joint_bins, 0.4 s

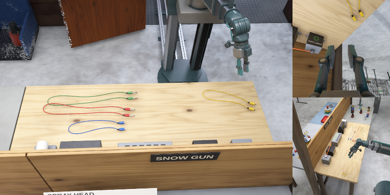R joints -7 102 42 36 10 -77 -25, 662 119 268, 40 22 -89, -53 85 -2, 29. Torso joints 671. Base. Camera 1583 -430 1328, -59 4 -81, 5 100 2

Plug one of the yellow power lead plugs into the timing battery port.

130 120 125 125 141 137 178 76 128 128 128 128
